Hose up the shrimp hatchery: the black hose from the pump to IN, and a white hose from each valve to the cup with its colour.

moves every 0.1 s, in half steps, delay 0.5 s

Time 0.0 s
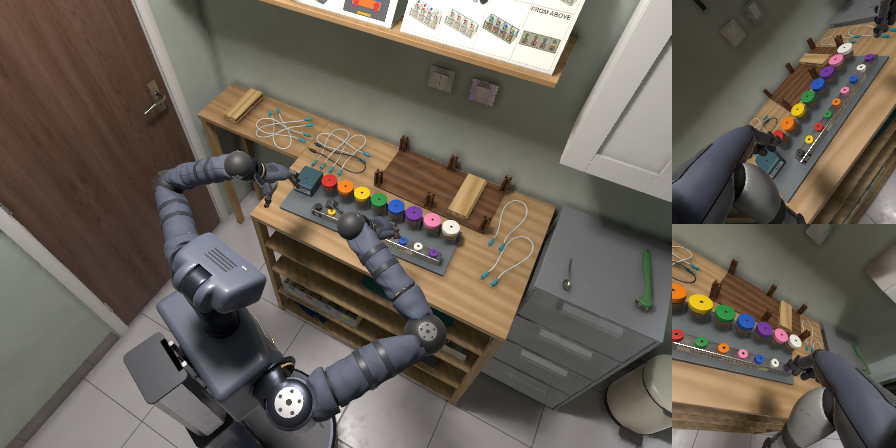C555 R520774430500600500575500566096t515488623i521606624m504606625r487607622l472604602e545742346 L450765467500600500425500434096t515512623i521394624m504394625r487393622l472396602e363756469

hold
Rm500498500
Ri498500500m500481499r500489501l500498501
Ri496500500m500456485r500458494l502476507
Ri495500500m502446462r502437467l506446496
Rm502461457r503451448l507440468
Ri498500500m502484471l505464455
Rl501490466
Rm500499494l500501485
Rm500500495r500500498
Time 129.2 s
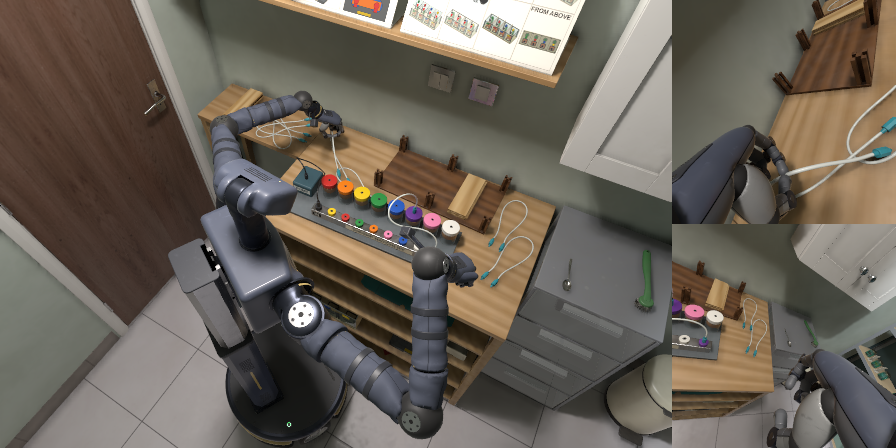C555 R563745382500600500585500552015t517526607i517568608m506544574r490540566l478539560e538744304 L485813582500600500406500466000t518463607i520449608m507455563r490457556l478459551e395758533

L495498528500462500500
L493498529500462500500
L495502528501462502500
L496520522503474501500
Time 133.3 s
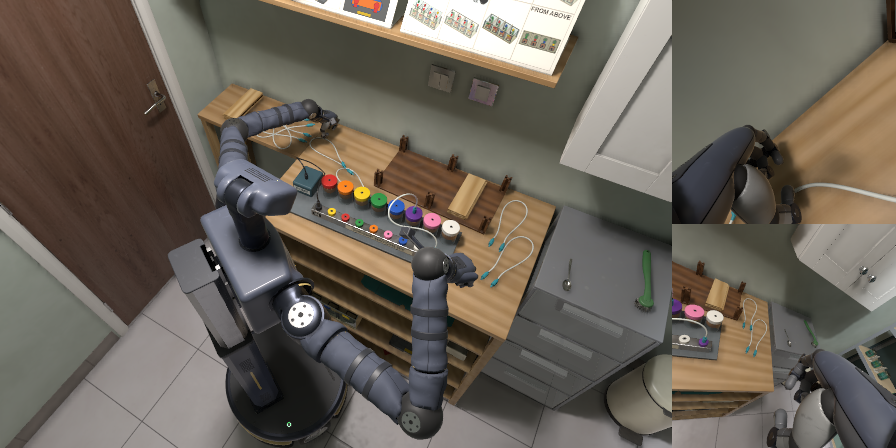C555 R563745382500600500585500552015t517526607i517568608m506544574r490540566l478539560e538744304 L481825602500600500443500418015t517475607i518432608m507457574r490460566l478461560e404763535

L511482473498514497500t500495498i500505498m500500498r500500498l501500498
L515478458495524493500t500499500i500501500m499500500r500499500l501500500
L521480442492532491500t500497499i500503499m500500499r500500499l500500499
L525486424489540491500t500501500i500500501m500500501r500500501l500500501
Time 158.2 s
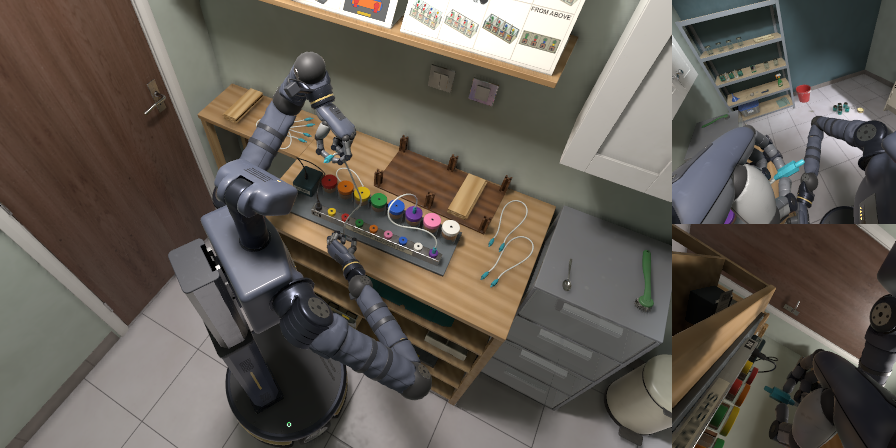C555 R498808459528513595404495528003t518533607i518560608m506543574r490540566l478539560e543795335 L491698437480591463412500547001t518465606i519444607m506455563r490457556l478458551e457714516

Rt502516491i503486491m500500497r500500497l501501497
Rt502517491i503484491m500500497r500500497l501501497
Rt502516492m500500497r500500497
R500492500m500500497r500500497l500500498 L506506501503500498500
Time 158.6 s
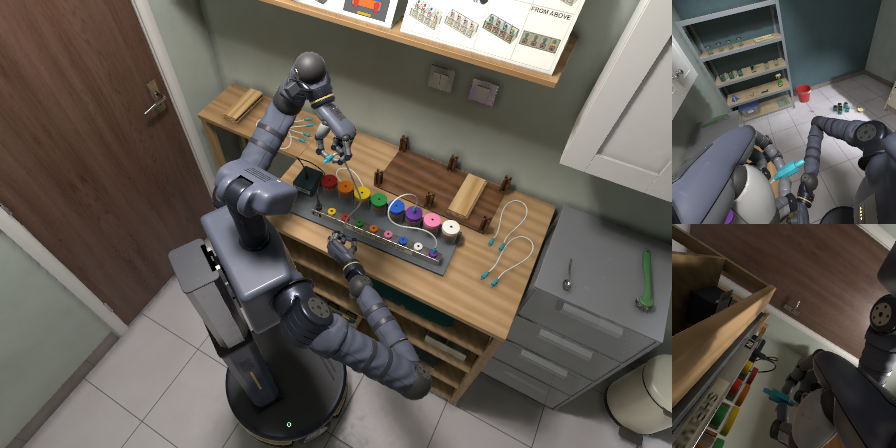C555 R498808459528513595404494528001t518534605i519557607m506543573r490540564l478539558e543795335 L491698437480591463412500547001t518465606i519444607m506455563r490457556l478458551e457714516

R503476501m500500497r500500497l500500498 L517518507510500493500
R511462505500508500500 L532532514518500490500
R526454513499520498500m500500497r500501498l500501498e522472521 L545544520527500486500
R548458523496532498500e519480531 L559552525535500480500
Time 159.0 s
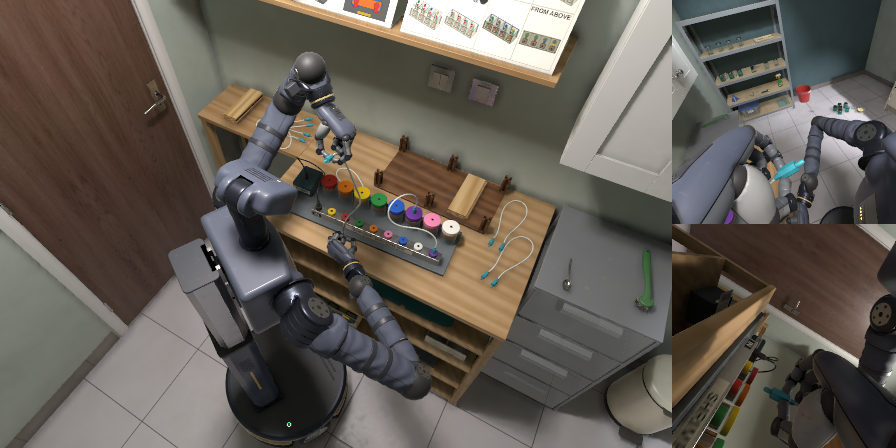C555 R498808459528513595404494528000t518535605i519557607m506543569r490540561l479540555e543795335 L491698437480591463412500547001t518465606i519444607m506455563r490457556l478458551e457714516

R570474534496544498500e509502538 L572558530540500477500
R585490541494554499500m500501498r499501499l500501499 L576558532543500478500
R594496544494558499500 L571550529541500479500
R593498550494556499500 L559538525535498480500
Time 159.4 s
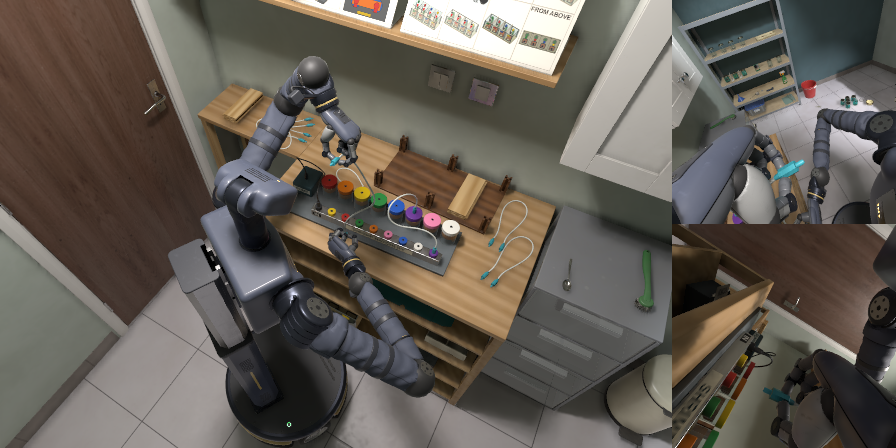C555 R501801460534513593406495535000t518535605i519557607m506543566r490540558l479540553e547791338 L497704440486596474412500547001t518465606i519444607m506455563r490457556l478458551e458715515

R587498559494548499500m500501499r500501499 L544526518527498483500
R578502570497534499500e497506580 L528516512518500487500
R569510581498518501500e499496572 L512506506
R557514582500508500500e497496563
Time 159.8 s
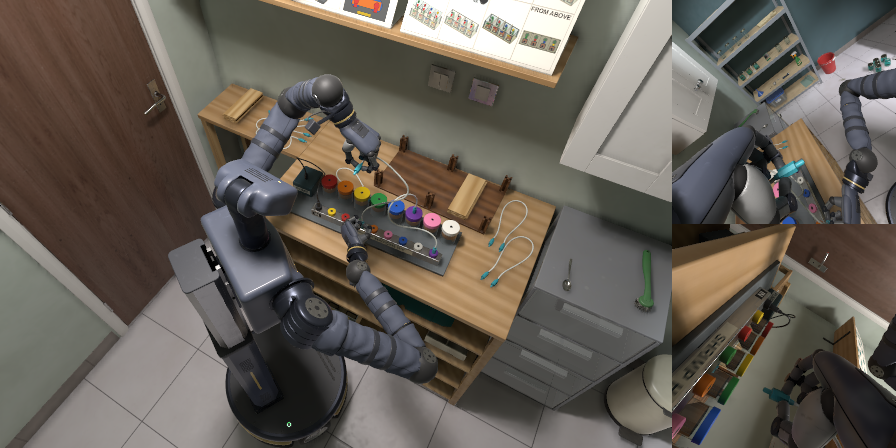C555 R522797469568516571428498569001t518535605i519557607m506544563r490541557l478542551e548793348 L515717448503600507412499547001t518465606i519444607m506455563r490457556l478458551e461715514

R546514573500504500500 L500500500
R537512560
R528510547
R516508530
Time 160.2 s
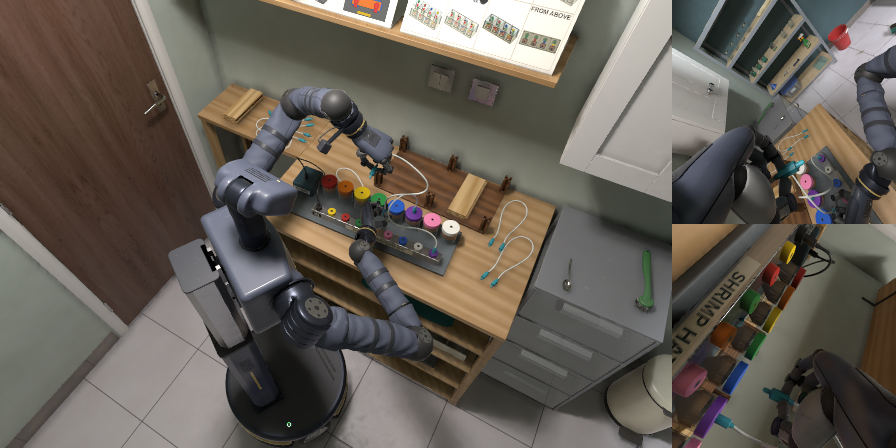C555 R539798483582518555444500583001t518535605i519557607m506545562r490542556l478542551e547795364 L520720451510598518412500547001t518465606i519444607m506455563r490457556l478458551e462716513

R507504514
hold
hold
hold
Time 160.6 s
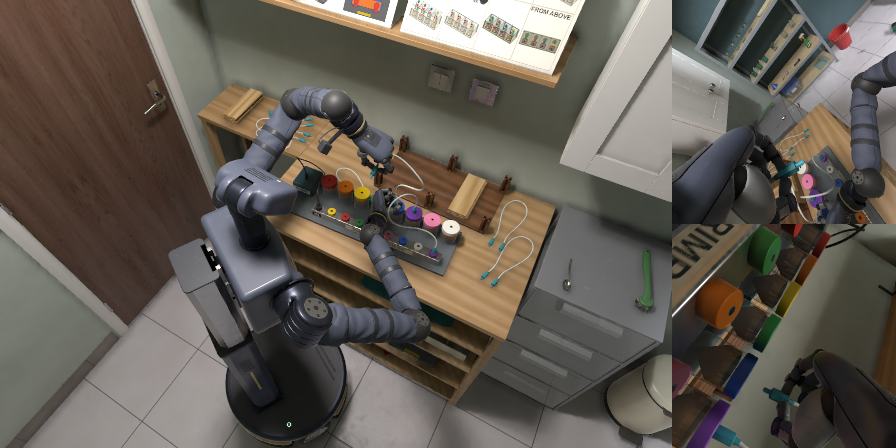C555 R546801495583518554446500584001t518535605i519557607m506545562r490542556l478542551e546794374 L520720451510598518412501547001t518465606i519444607m506455563r490457556l478458551e462716513

hold
hold
hold
R497508495503500505500
R494518492507500510500
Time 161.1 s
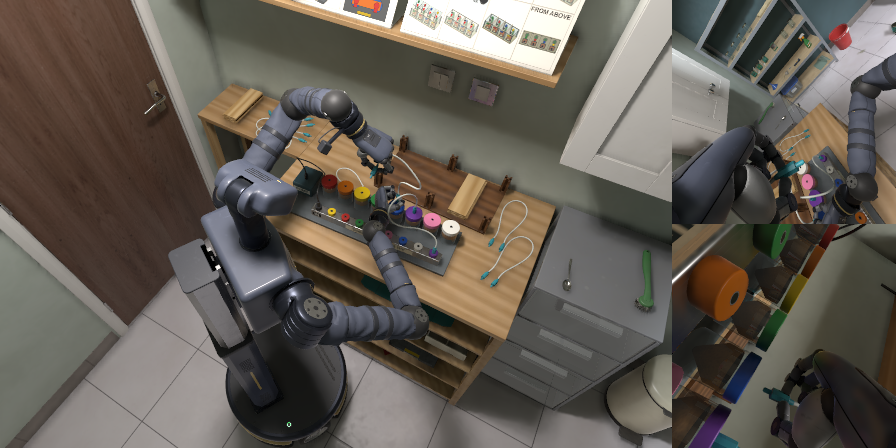C555 R547801496582517554445500584001t518535605i519557607m506545562r490542556l478542551e546794375 L520720451510598518412501547001t518465606i519444607m506455563r490457556l478458551e462716513

R495524493
R499522498502500503500
R501518502t503516491r500501499
R500514500
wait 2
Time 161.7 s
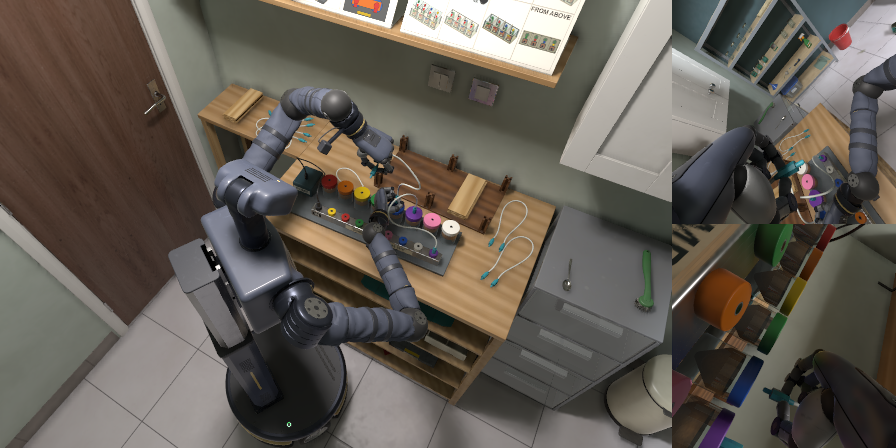C555 R546804495582520554445495584001t518535605i519557607m506545562r490542556l478542551e544798373 L520720451510598518412501547001t518465606i519444607m506455563r490457556l478458551e462716513

hold
hold
R500504500
hold
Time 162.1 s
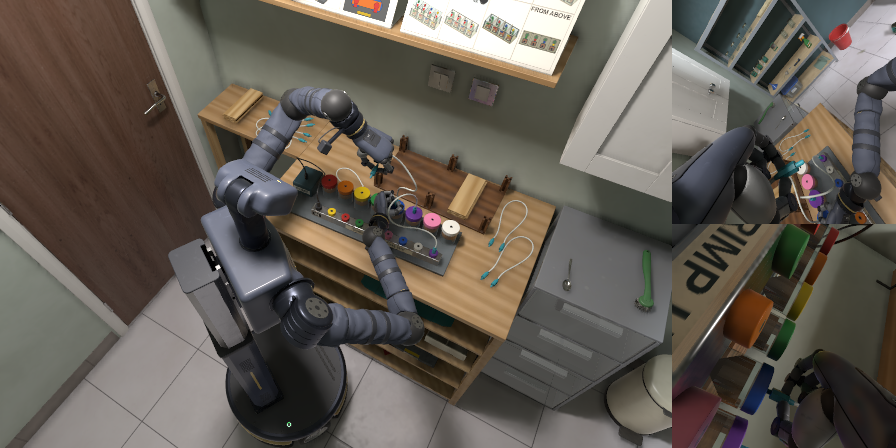C555 R546807495581519555445494584001t518535606i519557607m506545562r490543556l478542551e543800373 L520720451510598518412501547001t518465606i519444607m506455563r490457556l478458551e462716513

hold
hold
R502510499t504519488i504481487m500500501
R503514498t505524484i505478483
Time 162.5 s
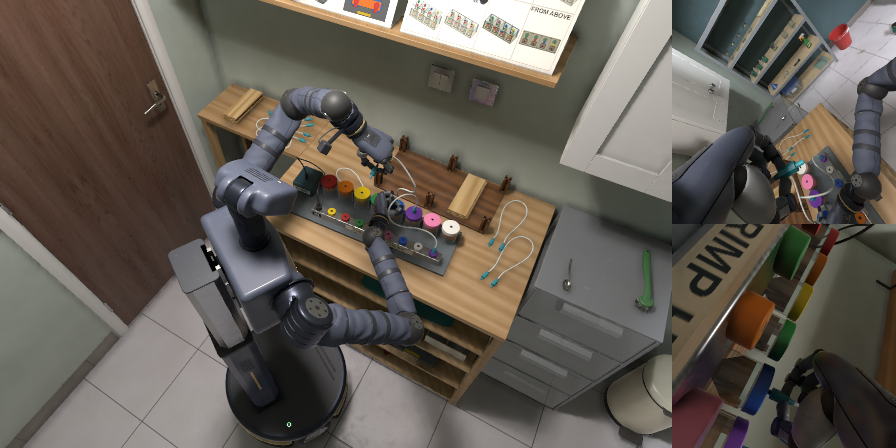C555 R546807495581520555445494584001t518535606i519557607m506545562r490543556l478542551e543800373 L520720451510598518412501547001t518465606i519444607m506455563r490457556l478458551e462716513

R505516497i505477483
R503518498t504526483i506476482
R503522498
R504526499
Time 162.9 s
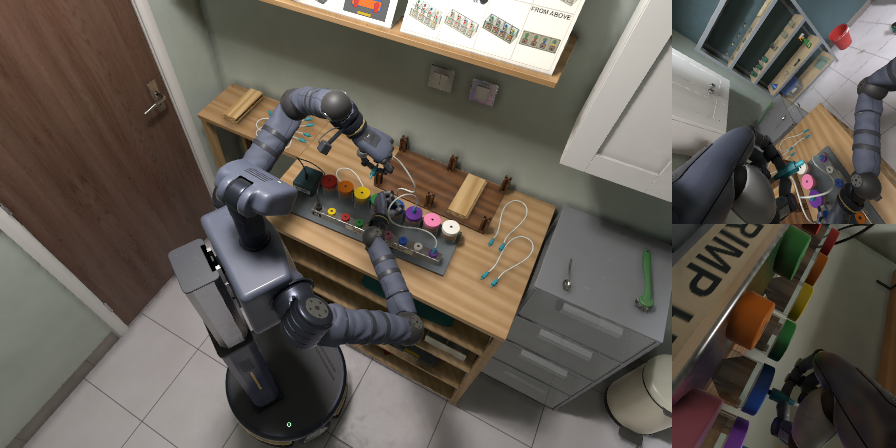C555 R546807495581519555445494584001t518535605i519557607m506545563r490543556l478542551e542800373 L520720451510598518412501547001t518465606i519444607m506455563r490457556l478458551e462716513

R506528498
R506530498
hold
hold
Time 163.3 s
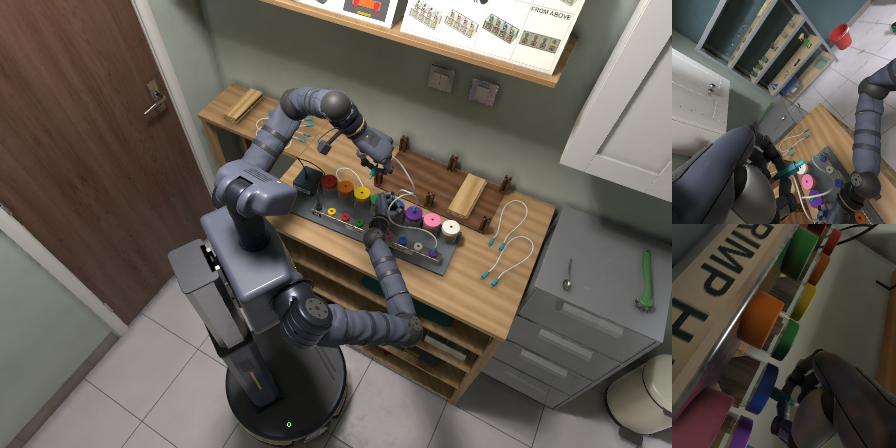C555 R546808495581519555445494583000t517536605i518557608m506545563r490543556l478542551e542801372 L520720451510598518412501547001t518465606i519444607m506455563r490457556l478458551e462716513

hold
hold
hold
hold
